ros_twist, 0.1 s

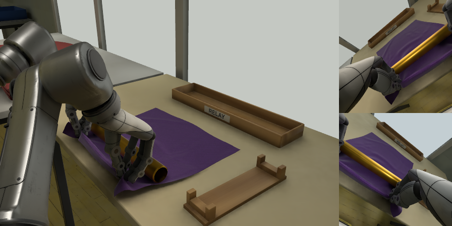R 446 -136 34, -16 0 -99, 99 0 -16, 0, tips 17 44 135, 26 53 135, 7 52 135, -11 51 131. L 446 83 35, -17 1 -99, -99 0 17, 0, tips 17 -43 135, 26 -55 136, 5 -52 136, -11 -51 131. Base. Camera 216 -598 390, 54 73 -42, 80 -60 -2

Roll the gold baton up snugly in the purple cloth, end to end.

right_twist: {linear: {x: -0.037, y: -0.001, z: 0.002}, angular: {x: 0.00, y: 0.23, z: 0.00}}
right_gripper: {position: 0.001}
right_thumb: {thumb_x: 0.000, thumb_y: 0.000, thumb_z: 0.000}
right_index: {index_x: 0.000, index_y: 0.000, index_z: 0.000}
right_middle: {middle_x: 0.000, middle_y: 0.000, middle_z: 0.000}
right_ring: {ring_x: 0.000, ring_y: 0.000, ring_z: 0.000}
left_twist: {linear: {x: -0.045, y: -0.003, z: -0.004}, angular: {x: 0.00, y: 0.23, z: 0.01}}
left_gripper: {position: 0.000}
left_thumb: {thumb_x: 0.000, thumb_y: 0.000, thumb_z: 0.000}
left_index: {index_x: 0.000, index_y: 0.000, index_z: 0.000}
left_middle: {middle_x: 0.000, middle_y: 0.000, middle_z: 0.000}
left_ring: {ring_x: 0.000, ring_y: 0.000, ring_z: 0.000}
cmd_vel: {linear: {x: 0.000, y: 0.000}, angular: {z: 0.00}}
